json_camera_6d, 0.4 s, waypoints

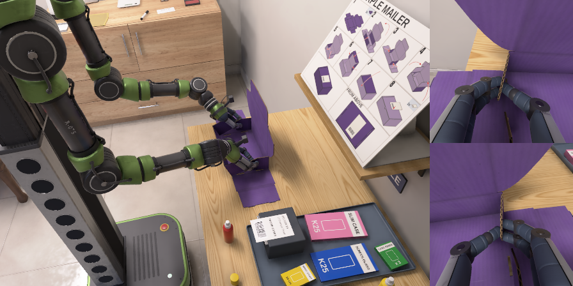R 143 73 1224, 76 40 51, 14 67 -73, 0, tips 0 -7 142, 12 9 145, -12 7 143. L 105 -81 1398, 75 41 52, 13 67 -73, 0, tips 0 7 144, 12 -6 145, -12 -8 148. Base. Camera 945, -8 -73 -68
{"right": {"position": [0.143, 0.073, 1.224], "rotation": [0.639, -0.621, -0.454, 0.136, 0.671, -0.729], "gripper": 0.000, "thumb": [0.000, -0.007, 0.142], "index": [0.012, 0.009, 0.145], "middle": [-0.012, 0.007, 0.143]}, "left": {"position": [0.105, -0.081, 1.398], "rotation": [0.649, -0.613, -0.451, 0.132, 0.675, -0.726], "gripper": 0.000, "thumb": [0.000, 0.007, 0.144], "index": [0.012, -0.006, 0.145], "middle": [-0.012, -0.008, 0.148]}, "base": [0.000, 0.000, 0.000]}

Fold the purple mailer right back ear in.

{"right": {"position": [0.146, 0.079, 1.219], "rotation": [0.641, -0.622, -0.449, 0.143, 0.672, -0.727], "gripper": 0.000, "thumb": [0.000, 0.010, 0.133], "index": [0.012, -0.005, 0.139], "middle": [-0.012, -0.009, 0.135]}, "left": {"position": [0.082, -0.104, 1.363], "rotation": [0.654, -0.612, -0.444, 0.135, 0.672, -0.728], "gripper": 0.004, "thumb": [0.000, 0.012, 0.144], "index": [0.012, -0.010, 0.145], "middle": [-0.012, -0.013, 0.147]}, "base": [0.000, 0.000, 0.000]}
